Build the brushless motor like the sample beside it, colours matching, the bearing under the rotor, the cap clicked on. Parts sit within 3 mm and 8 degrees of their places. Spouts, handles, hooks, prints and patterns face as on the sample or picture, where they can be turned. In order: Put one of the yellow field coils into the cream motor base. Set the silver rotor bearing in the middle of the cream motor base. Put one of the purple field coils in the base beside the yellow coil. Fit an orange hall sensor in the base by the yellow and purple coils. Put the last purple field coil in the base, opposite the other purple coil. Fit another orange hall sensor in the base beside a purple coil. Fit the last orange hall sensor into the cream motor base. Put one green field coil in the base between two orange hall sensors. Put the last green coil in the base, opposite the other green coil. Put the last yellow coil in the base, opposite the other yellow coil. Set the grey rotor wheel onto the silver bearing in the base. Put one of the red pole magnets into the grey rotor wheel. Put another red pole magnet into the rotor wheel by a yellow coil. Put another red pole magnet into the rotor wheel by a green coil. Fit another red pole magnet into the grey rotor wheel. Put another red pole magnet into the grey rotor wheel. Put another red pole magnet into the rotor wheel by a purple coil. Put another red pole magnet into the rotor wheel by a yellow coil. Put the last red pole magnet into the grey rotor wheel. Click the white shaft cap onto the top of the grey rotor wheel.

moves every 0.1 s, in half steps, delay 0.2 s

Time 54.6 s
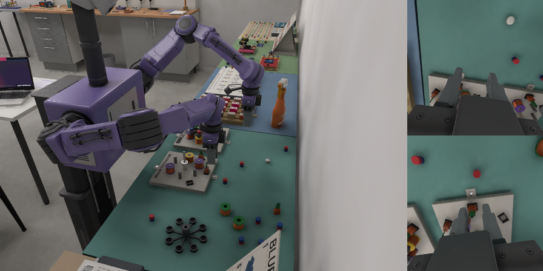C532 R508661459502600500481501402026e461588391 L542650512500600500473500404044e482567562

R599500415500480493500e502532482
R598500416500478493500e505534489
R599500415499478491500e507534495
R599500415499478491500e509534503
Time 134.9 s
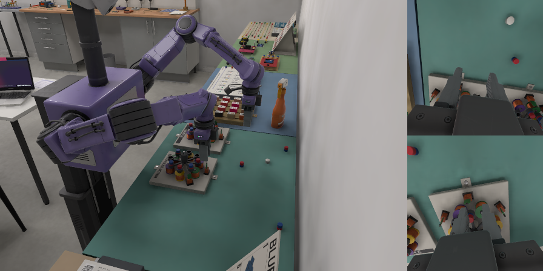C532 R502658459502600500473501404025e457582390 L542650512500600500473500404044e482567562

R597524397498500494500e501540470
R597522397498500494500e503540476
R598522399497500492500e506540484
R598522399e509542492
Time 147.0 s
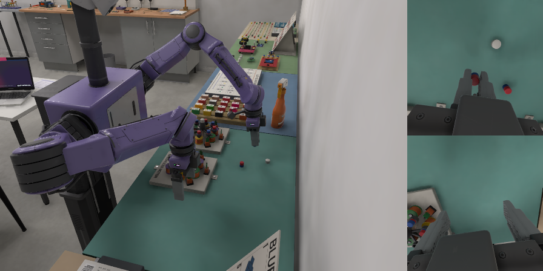C532 R483650414501600499474500404094e423584356 L544668499514599496473500404015e485567551

L364480472e441442492
L364480472e440446487
L364480472e438450484
L363480470e436452481
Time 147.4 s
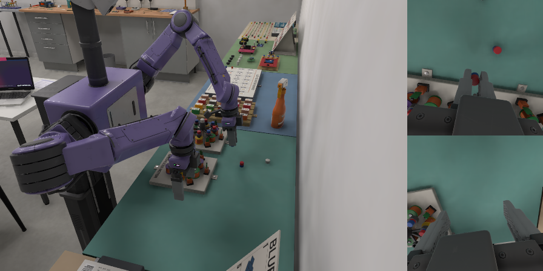C532 R482650414501600499474500404094e423584356 L521664494514599496473500404015e475556550

L363482470e436456478
L370492473e440464473
L382502477e450470469
L414516484e469482465
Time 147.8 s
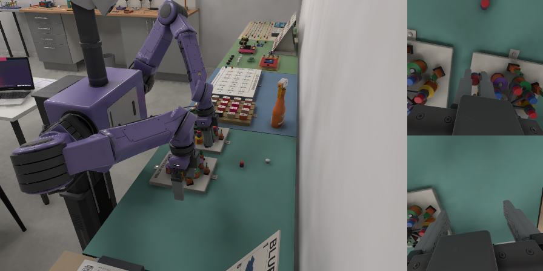C532 R482650414501600499474500404094e423584356 L497661489514599496473500404015e464548546

L446522488e486490466
L475520493e499498477
Le501500487
hold
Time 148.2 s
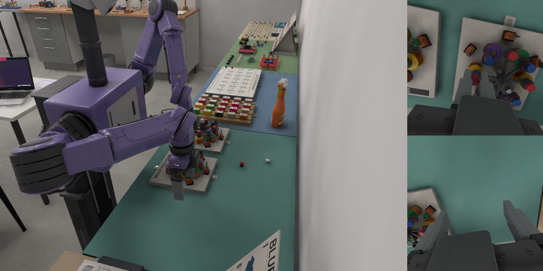C532 R482650414501600499474500404094e423584356 L483663486513599497473500404015e459545540

hold
hold
L500502500
L500506500
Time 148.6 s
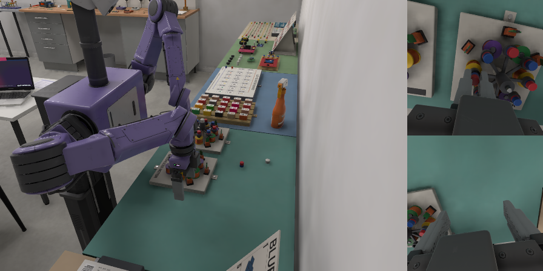C532 R482650414501600499474500404094e423584356 L482664486513599496473500404015e460545540

L500510500
L500512500
L501518502
L503520501
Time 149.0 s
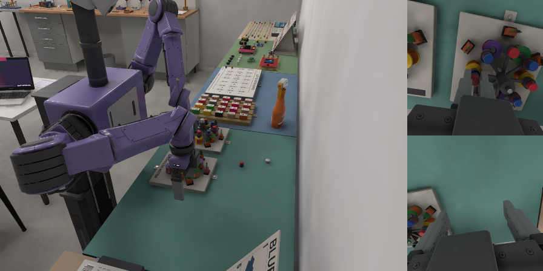C532 R482650414501600499474500404094e422584356 L482665486513599496473500404015e460545538

L502516499
hold
hold
hold
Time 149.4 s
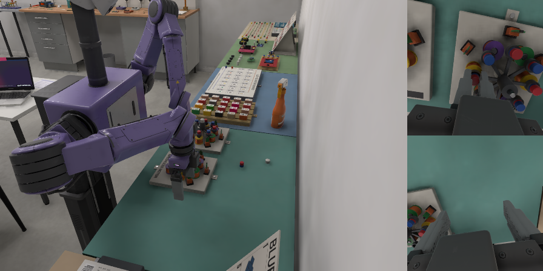C532 R482650414501600499474500404094e422584356 L482667486513599496473500404015e461546536

L500502500
L500498500500500500510
hold
hold
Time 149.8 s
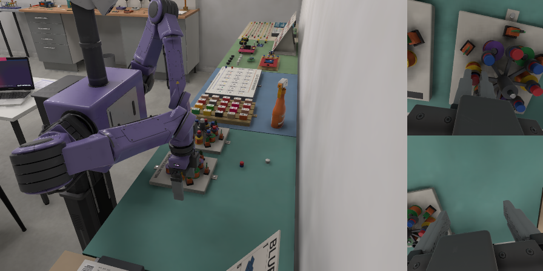C532 R482650414501600499474500404094e422584356 L482668486513599496473500404025e460546536

L500498500
L500494500
L500476500
L504456499e492498549
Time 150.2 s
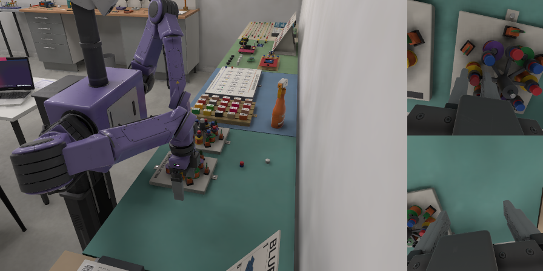C532 R482650414501600499474500404094e422584356 L483667486513599496473500404025e460546536

L530450498e508506555
L563460496502500503500e531518545
L598486494503500508500e560532520
L620514491504500509500e579544499
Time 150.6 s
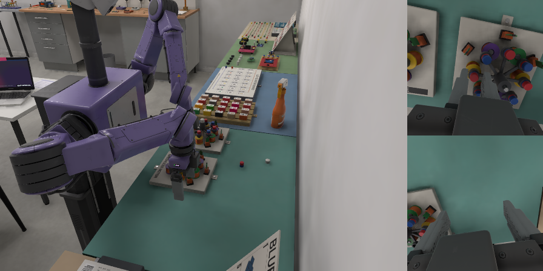C532 R482650414501600499474500404094e422584356 L487660485513599496473500404025e461546544

L631532490503500508500e587554486
L631540490503500508507
L631540490503500508500
L630542491503500508500
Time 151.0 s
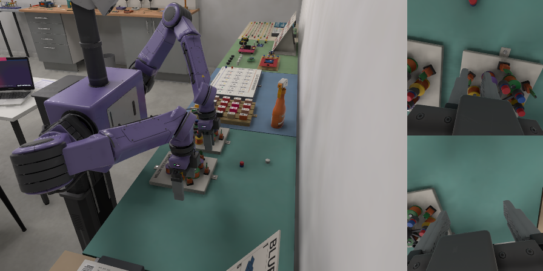C532 R483650414501600499474500404094e422584356 L508663484507600498473500404032e476555543

L621548492502500506500e572578475
L606554493502500506500
L576552494501500504500
L545542496
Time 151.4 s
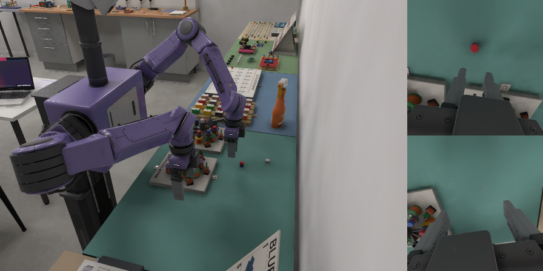C532 R482650414501600499474500404094e422584356 L529671483501600500473500404032e489568539

L519526496
hold
hold
hold
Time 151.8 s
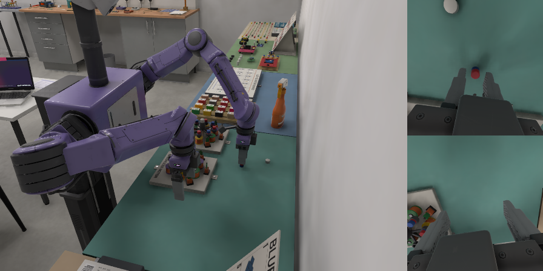C532 R482650414501600499474500404094e422584356 L535677482500600500473500404032e493574537

hold
L497508499
L496516501
L496524501
L498524501
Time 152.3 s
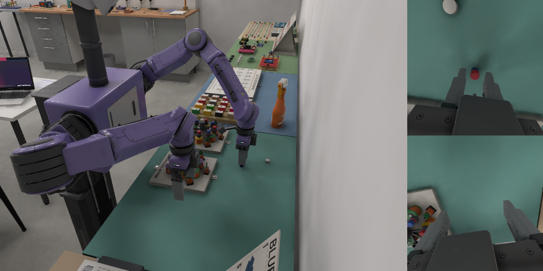C532 R482650414501600499474500404094e422584356 L535678482500600500473500404032e493574536

L500518500
hold
hold
hold
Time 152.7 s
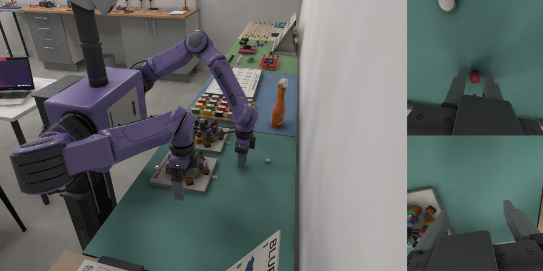C532 R482650414501600499474500404094e422584356 L535681482500600500473500404032e494576535

L498500501500500500468
hold
hold
L500500500
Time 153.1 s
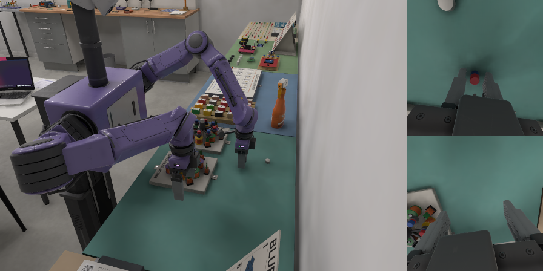C532 R482650414501600499474500404094e422584356 L535681482501600500473500404015e493576535

L497492499
L496478501
L479460497
L451444495e472456519
L418436493
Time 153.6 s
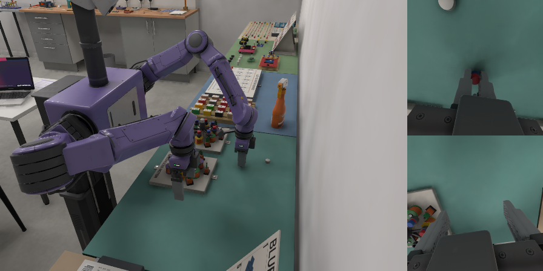C532 R483650414501600499474500404094e422584356 L534679482501600500473500404015e492574536

L393436493
L378440492
L371444492e437436514
L368448491e435442515
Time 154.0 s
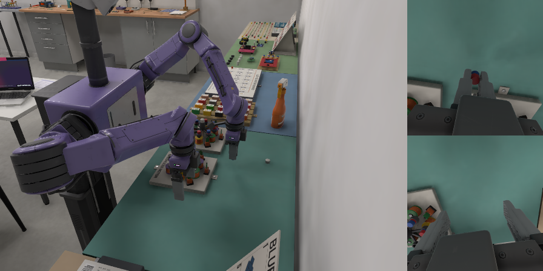C532 R483650414501600499474500404094e423584356 L523670481501600500473500404015e486565539

L368448491e435448515
L368448491
L368448491
L368456491e437464514
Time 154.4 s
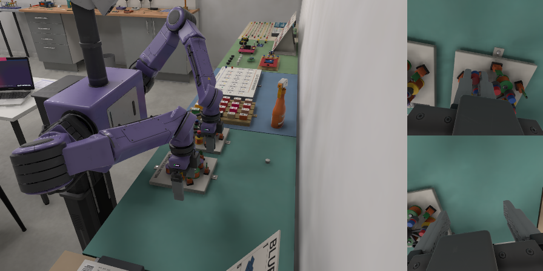C532 R482650414501600499474500404094e423584356 L498659479501600500473500404015e472552542

L368470491e461480517
L381502492e496500505
L406544494e516508474
L439570496
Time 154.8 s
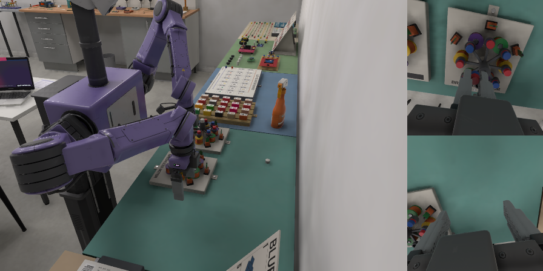C532 R482650414501600499474500404094e423584356 L475652477502600500473500404015e463547544

L469568497
L486546497
L494522499
L498508501
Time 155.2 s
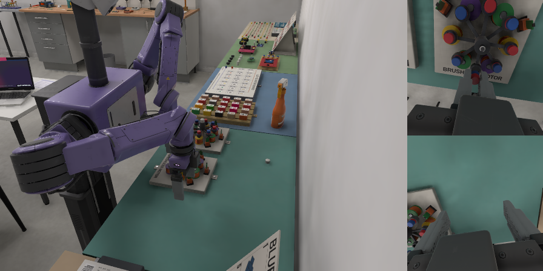C532 R483650414501600499474500404094e422584356 L465663477501600500473501404015e466548535

hold
hold
hold
L500502500
